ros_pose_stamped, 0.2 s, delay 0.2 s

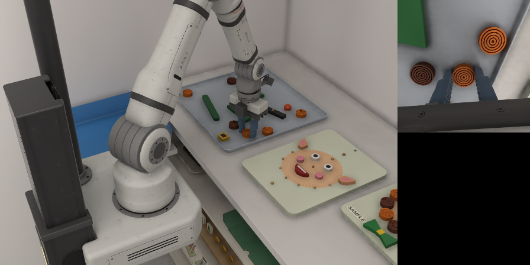R 469 192 858, 0 0 -100, 35 -94 0, 33. Base. Camera -240 -937 1808, 35 73 -58, 89 -45 -3
pose: {position: {x: 0.4686, y: 0.1921, z: 0.8584}, orientation: {x: 0.984, y: 0.179, z: -0.001, w: 0.002}}
gripper: {position: 0.0326}
base: {forward: 0.0000, left: 0.0000, turn_left: 0.000}

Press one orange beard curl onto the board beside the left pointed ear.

pose: {position: {x: 0.4693, y: 0.1911, z: 0.8716}, orientation: {x: 0.984, y: 0.180, z: -0.001, w: 0.001}}
gripper: {position: 0.0010}
base: {forward: -0.0001, left: 0.0000, turn_left: 0.000}
